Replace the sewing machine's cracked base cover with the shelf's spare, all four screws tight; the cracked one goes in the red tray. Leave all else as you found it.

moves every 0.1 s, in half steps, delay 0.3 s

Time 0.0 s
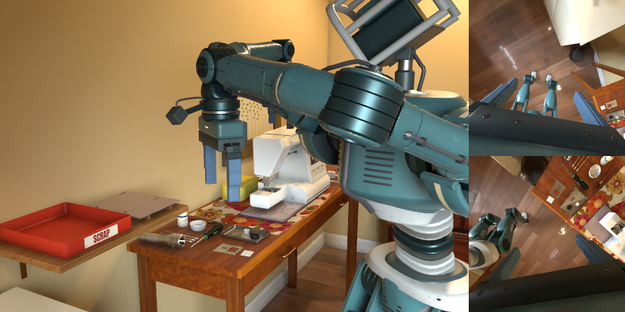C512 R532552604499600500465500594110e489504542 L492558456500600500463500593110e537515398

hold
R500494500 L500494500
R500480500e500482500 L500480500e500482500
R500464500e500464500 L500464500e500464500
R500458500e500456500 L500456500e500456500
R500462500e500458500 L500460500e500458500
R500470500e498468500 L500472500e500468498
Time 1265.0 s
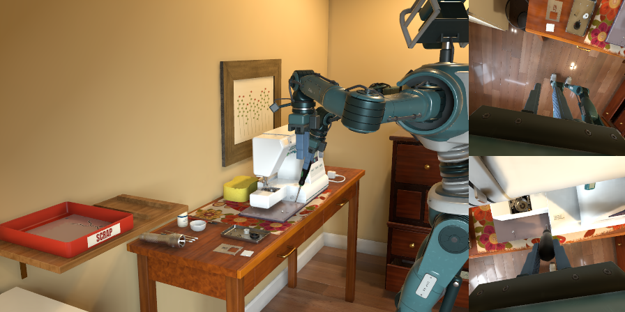C512 R567609713474595518560501580025e644543741 L546573589500600501547500588024e570531519

R502506500472602519500
R500504500472602519500
R500506500472602519500
R502506500472604519500
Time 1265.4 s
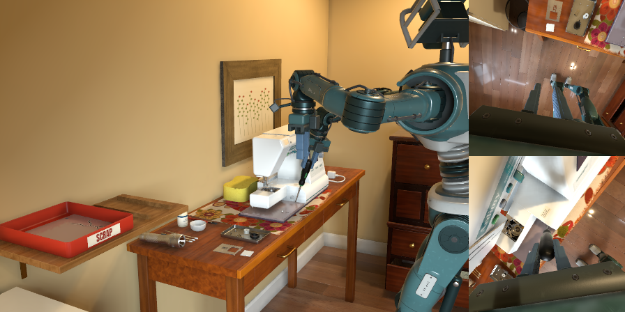C512 R567610714474595518596524513025e645549741 L546573589500600501547500588024e570531519

R502506498472604519500
R500506498472602519500
R500506498472602519500
R500506498472602519500
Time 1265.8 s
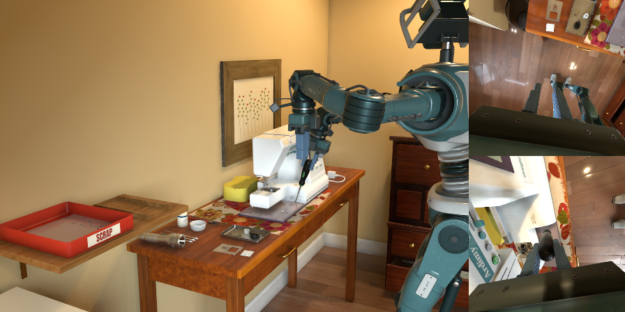C512 R567610714474595518571531437025e647554740 L546573589500600501547500588024e570531519

R500504500472602519500
R500504498472602519500e503524492
R498504498472604519500
R498504498472604519500
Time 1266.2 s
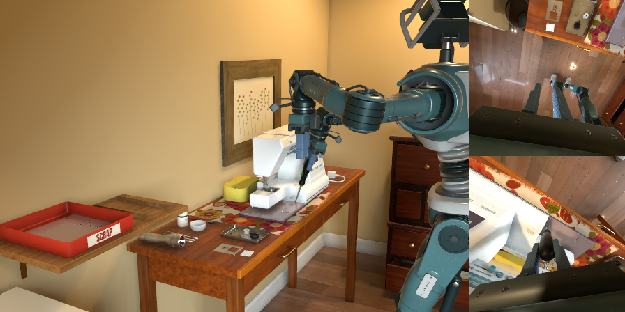C512 R567610713474595518512522403025e647559739 L546573589500600501547500588024e570531519

R498504498472602519500
R498504500472602519500
R498504500472602519500
R498506498472604519500
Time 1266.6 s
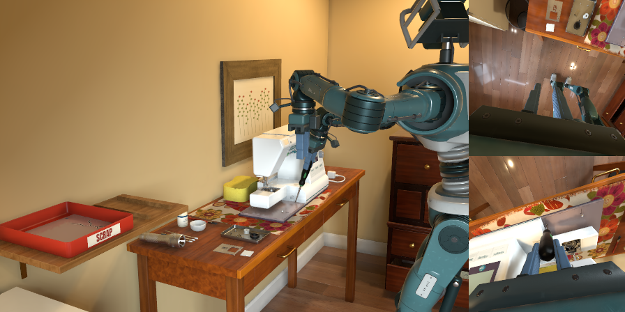C512 R567610713474595518438498421025e648564737 L546573589500600501547500588024e570531519

R498504500471604517500
R498504500471602517500
R498506500471602517500
R500504500475596516500
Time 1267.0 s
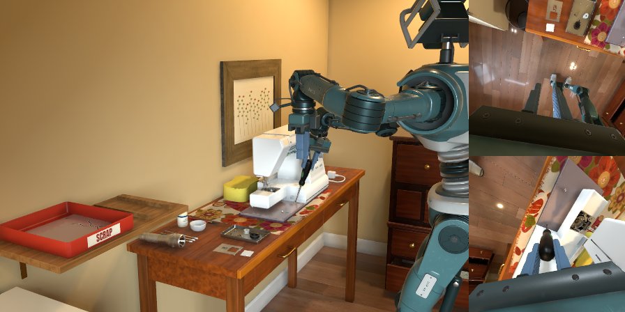C512 R567610713474595518404476489025e649571733 L546573589500600501547500588024e570531519

R500500500483560510500
R500498500494514501500
R502498500509460491500
R502498498521418484500
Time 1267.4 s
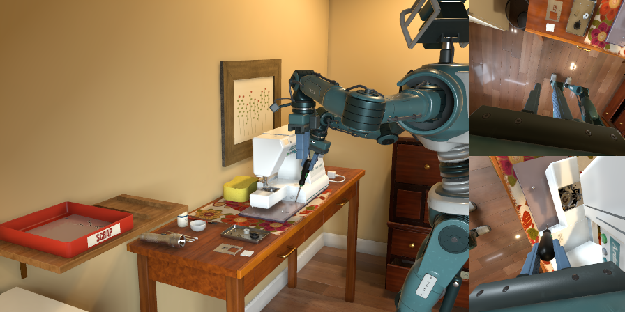C512 R566609713474595518427469561025e649579727 L546573589500600501547500588024e570531519

R502498498524400482500
R502498500526398482500
R502500500526398482500
R500500502526396482500
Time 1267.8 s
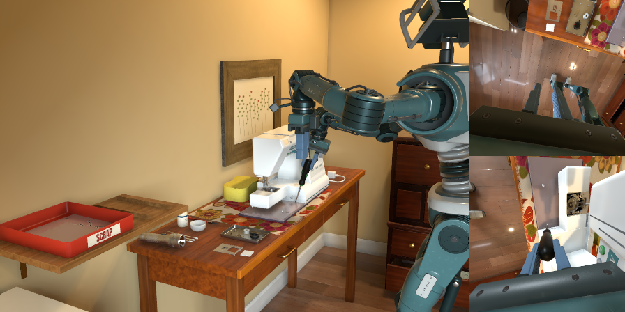C512 R567609713474595517405472514025e649574731 L546573589500600501547500588024e570531519

R500498502526396482500
R502498502526398482500
R500498500526398482500
R500498502526398482500
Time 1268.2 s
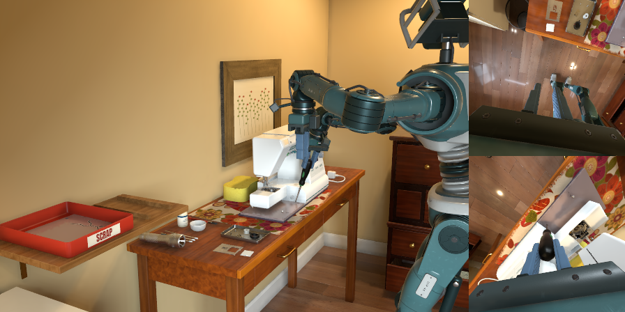C512 R567609713475595517422490439025e648567735 L546573589500600501547500588024e570531519

R500500502526396482500
R500500500526396482500
R500498502526398482500
R500498502524398482500
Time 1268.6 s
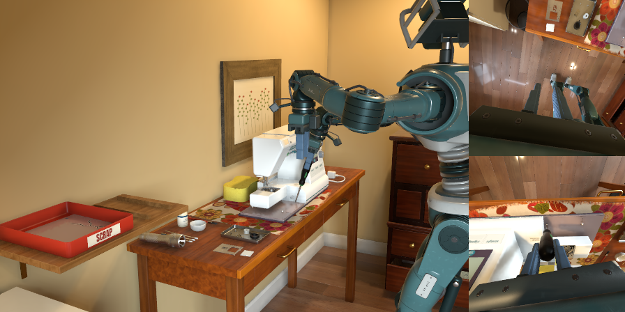C512 R567609713475595517477512403025e648562737 L546573589500600501547500588024e570531519

R498498502526396482500
R498498500526396482500
R498498500526398482500
R500500500526398482500
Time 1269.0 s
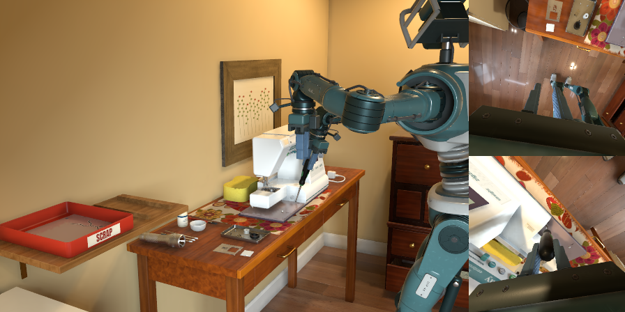C512 R567609714475595517561529427025e647555740 L546573589500600501547500588024e570531519

R500500502526396482500
R498498500526396482500
R498498500526398482500
R498500498526398482500
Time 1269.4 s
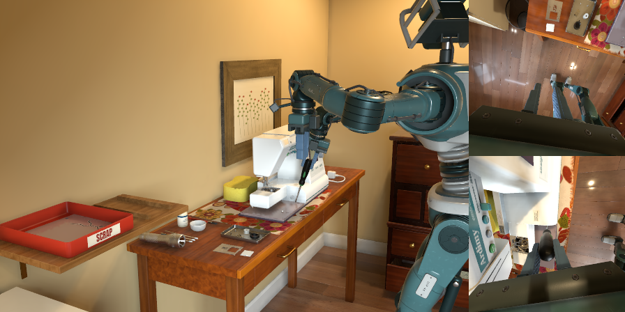C512 R567609714475595517596526497025e646549741 L546573589500600501547500588024e570531519

R498500498526398482500
R500498498526396482500
R500498498526396482500
R500500498526398482500
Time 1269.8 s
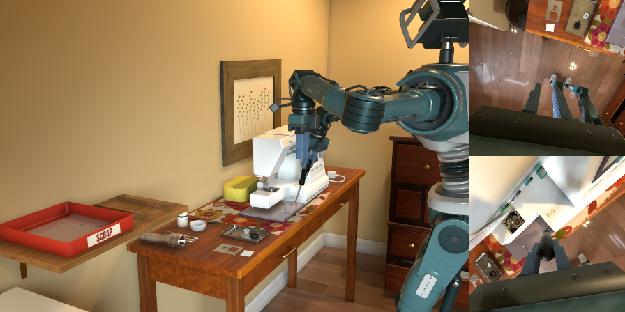C512 R567609714475595517578510562025e645546741 L546573589500600501547500588024e570531519

R500500498528398481500
R500500500527404484500
R498504502515440489500
R498506502506478495500
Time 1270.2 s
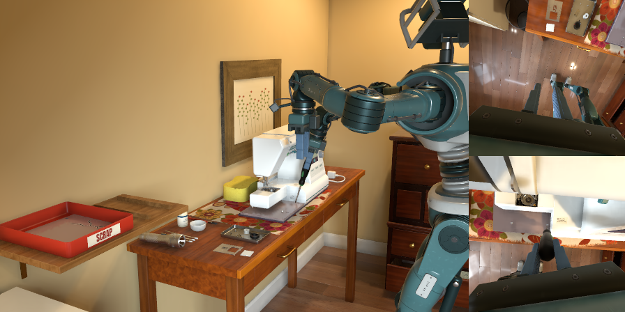C512 R567609713475595517512486598025e644541741 L546573589500600501547500588024e570531519

R498504500
hold
hold
R500504502498508502500
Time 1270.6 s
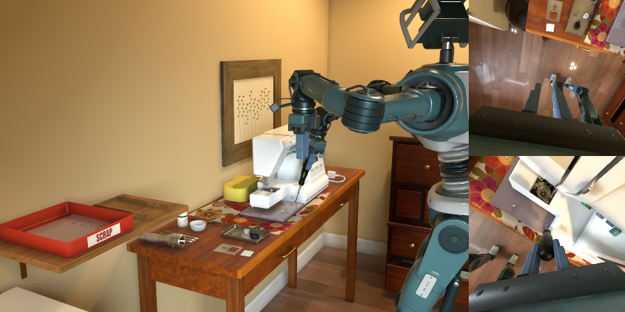C512 R566609713475595517474476594025e643539741 L546573589500600501547500588024e570531519

R500504500489544509500
R500504500479584516500e502512500
R502504502474602518500
R502504502472604519500
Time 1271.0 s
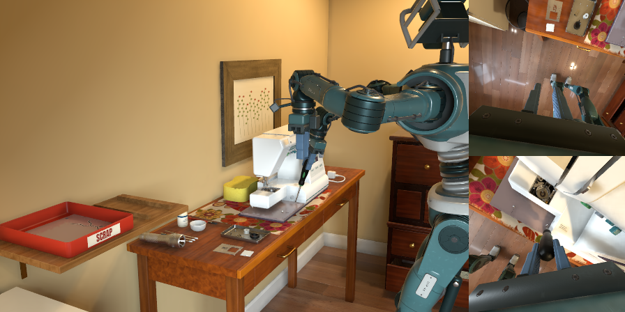C512 R566609713475595517487479597025e643540741 L546573589500600501547500588024e570531519

R502504502472604519500
R502504502472604519500
R502506502472604519500
R502506500472604519500
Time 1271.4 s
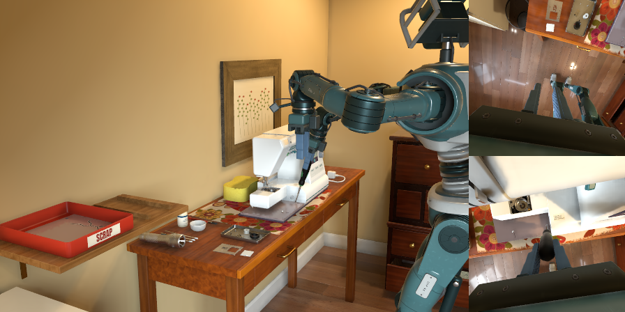C512 R567609713474595518560501580025e644544741 L546573589500600501547500588024e570531519

R500506500472604519500
R500504500472604519500
R502506500472602519500
R502506500472602519500
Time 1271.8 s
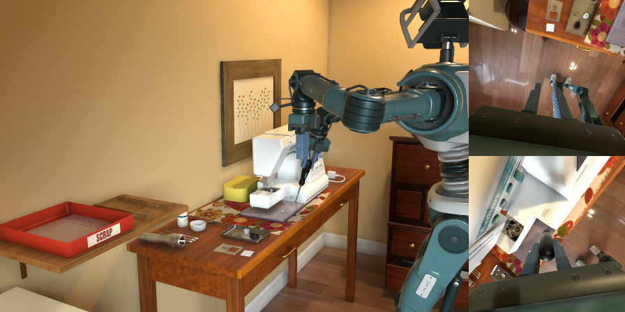C512 R567610714474595518596524513025e645549741 L546573589500600501547500588024e570531519

R502506498472604519500
R500506498472604519500
R500506498472602519500
R500506498472602519500
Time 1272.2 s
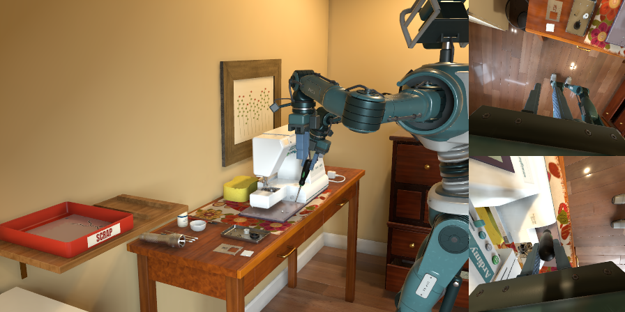C512 R567610714474595518578531446025e647553740 L546573589500600501547500588024e570531519

R500506498472602519500e505524493
R500504498472604519500
R498504498472604519500
R498506498472602519500
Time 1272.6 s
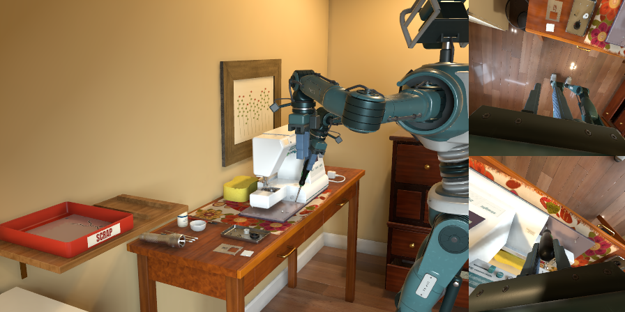C512 R567610713474595518502519402025e648560738 L546573589500600501547500588024e570531519

R498504500472602519500
R498504500472602519500
R498504500472604519500
R498506498472604519500
